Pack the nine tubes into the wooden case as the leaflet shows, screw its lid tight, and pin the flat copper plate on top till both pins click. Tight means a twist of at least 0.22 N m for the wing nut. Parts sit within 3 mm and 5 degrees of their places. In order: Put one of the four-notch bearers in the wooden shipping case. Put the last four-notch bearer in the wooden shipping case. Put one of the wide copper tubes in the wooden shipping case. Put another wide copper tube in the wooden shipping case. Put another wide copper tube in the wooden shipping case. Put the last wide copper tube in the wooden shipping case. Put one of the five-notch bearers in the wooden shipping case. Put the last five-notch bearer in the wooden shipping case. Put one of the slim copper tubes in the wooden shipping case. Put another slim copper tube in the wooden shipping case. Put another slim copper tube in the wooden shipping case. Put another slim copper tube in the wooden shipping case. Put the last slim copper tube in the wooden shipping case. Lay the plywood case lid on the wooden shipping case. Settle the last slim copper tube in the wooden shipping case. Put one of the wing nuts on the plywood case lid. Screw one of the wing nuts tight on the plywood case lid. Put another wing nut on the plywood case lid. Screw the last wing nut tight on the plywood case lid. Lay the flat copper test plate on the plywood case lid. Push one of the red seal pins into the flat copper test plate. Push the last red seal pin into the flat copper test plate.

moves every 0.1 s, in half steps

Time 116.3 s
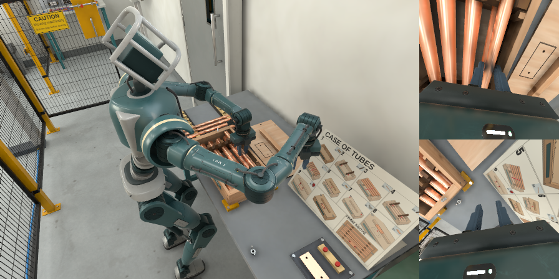C540 R568689421500600500600500495030e519642366 L518719475498600498590502543023e474663534

L500478500
L498456504500502500500
L493432515500508500500
L489418530500516500500
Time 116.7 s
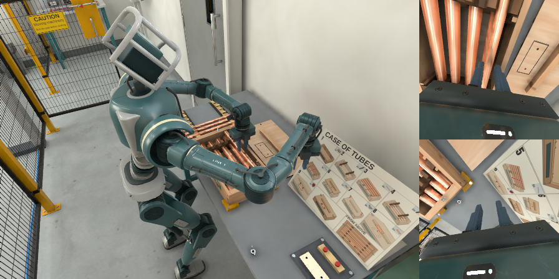C540 R568689421500600500600500495030e519642366 L518710476499600498591502541023e475659536

R500500500 L482428549500526500500
L476450562502534501500
L473470569502538501500
L475484570502538501500
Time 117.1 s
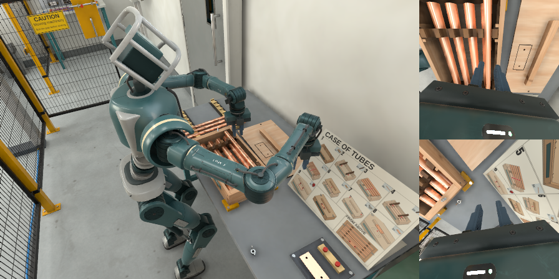C540 R568689421500600500600500495030e519642366 L513698488499600499598501518023e471652549

L475496570501538503500
L475502570501538503500
L473506569502538501500
L473508569502538501500
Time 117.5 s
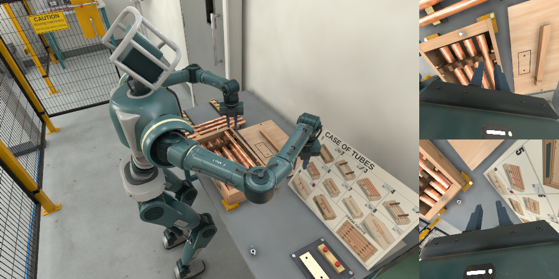C540 R568689421500600500600500495030e519642366 L508697502499600499600501493023e462651561

L476510568502538501500
L476510568499538502500
L475510570499538502500
L475508570502538501500
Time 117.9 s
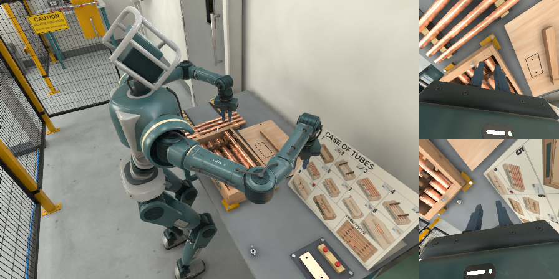C540 R568689421500600500600500495030e519642366 L502699517499600499594500465023e450651572

L474508567502540501500
L476508568502540501500
L475510570502538501500
L475510570500538500500
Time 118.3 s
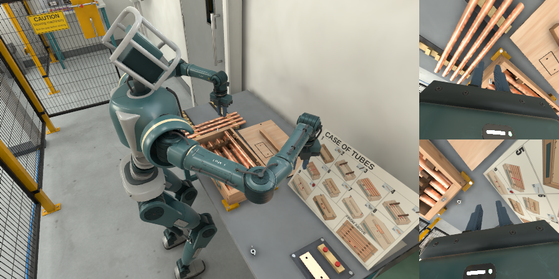C540 R568689421500600500600500495030e519642366 L496701534500600500577500436023e438650579

L473510569499540502500
L474510567501538503500
L474512567502538501500
L476512564500536500500
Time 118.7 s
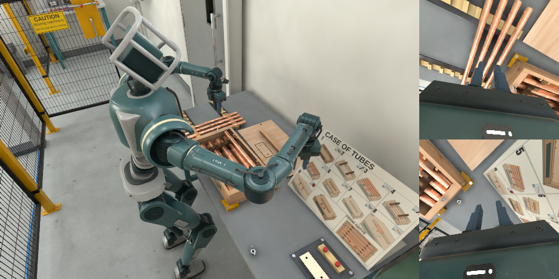C540 R568689421500600500600500495030e519642366 L490704548500600500555500417023e425648584

L484516545500526500500
L493520525500514500500
L497514512500506500500
hold
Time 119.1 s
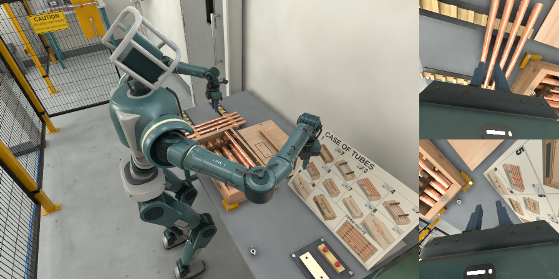C540 R568689421500600500600500495030e519642366 L487707555501600500544499410023e420648586

hold
hold
hold
L487516499499500502500
L476536500
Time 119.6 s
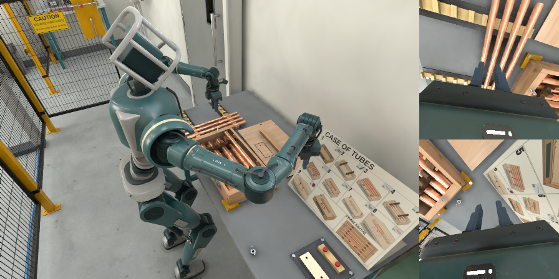C540 R568689421500600500600500495030e519642366 L486708555500600500544500410023e419649586

L464562501497500501500
L462576501
L474578499498500499500
L491568500
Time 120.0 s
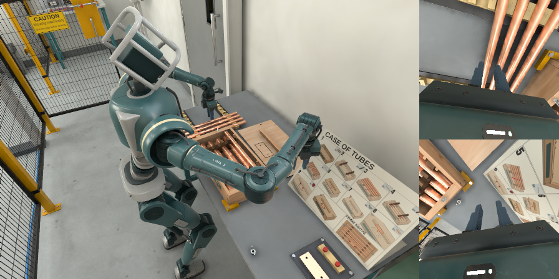C540 R568689421500600500600500495030e519642366 L479721555500600499544499410023e413653586

L498550499
L501530498
L500514500
hold
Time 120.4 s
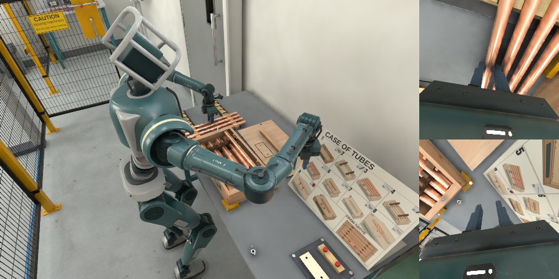C540 R568689421500600500600500495030e519642366 L479731556500600498544499410023e414656585

hold
L500500500500500500486
hold
hold
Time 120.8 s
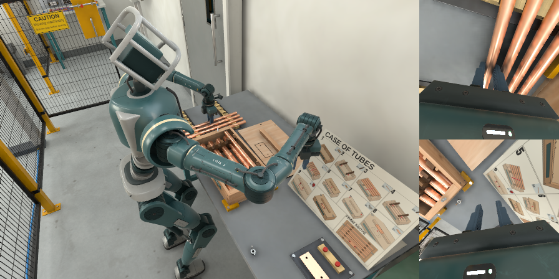C540 R568689421500600500600500495030e519642366 L479731556500600499544499410019e414656585

hold
L502496496
L502480496
L502458496
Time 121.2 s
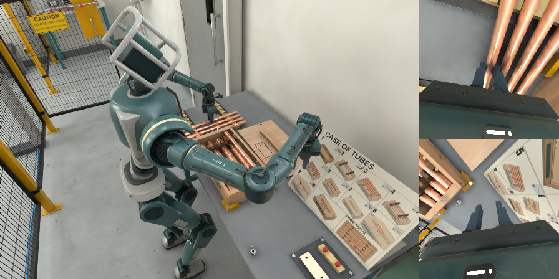C540 R568689421500600500600500495030e519642366 L479728555500600498544499410018e413656585

L501430498
L502410495500496500500
L506402483500490500500
L511404470502482501500
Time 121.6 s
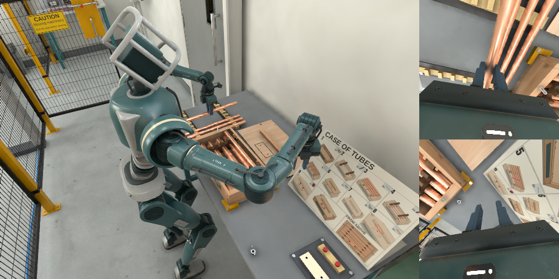C540 R568689421500600500600500495030e519642366 L480712553500600498547498412018e413650586

L517414453502474501500
L520430441500468500500
L523452436500466500500
L524468432500464500500
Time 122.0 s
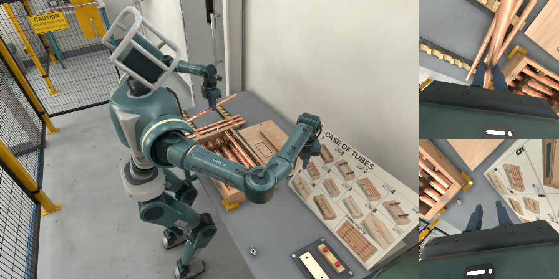C540 R568689421500600500600500495030e519642366 L485696540500600499568499427018e424647585

L525482430500464500500e566496480
L526488433501464498500
L524494432501464498500
L524498432498464499500
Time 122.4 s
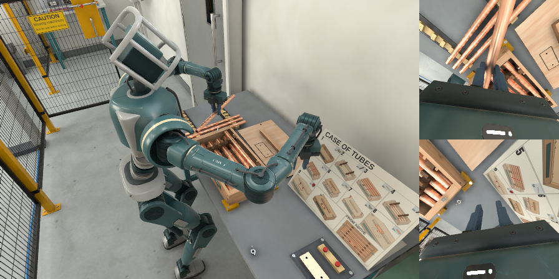C540 R568689421500600500600500495030e519642366 L490694525500600499586500448018e439647579

L524500432498464499500
L524500432500462500500
L525498430500464500500
L525498430499464497500
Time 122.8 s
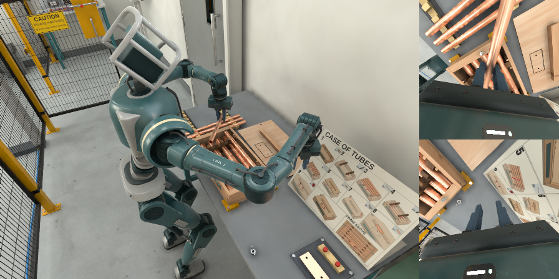C540 R568689421500600500600500495030e519642366 L496694510499600499597501474018e452649571

L525498430499464497500
L524500432498464499500
L524500432498464499500
L524502432500464500500
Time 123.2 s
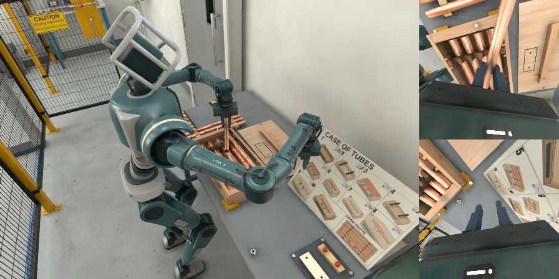C540 R568689421500600500600500495030e519642366 L502694495499600499600501501018e463650559

L525506430500464500500
L524510432498464499500
L522518431498464499500
L523526434498466499500
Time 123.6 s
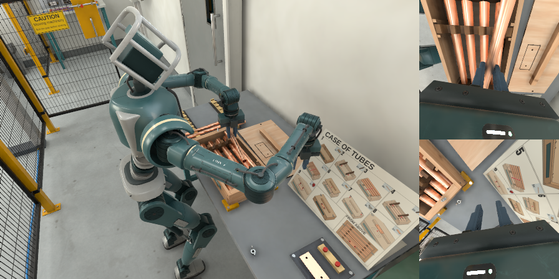C540 R568689421500600500600500495030e519642366 L507697480498600499596502529018e472652546

L521544439498470499500
L518556451498476499500
L511552472498486499500
L504538491498494499500
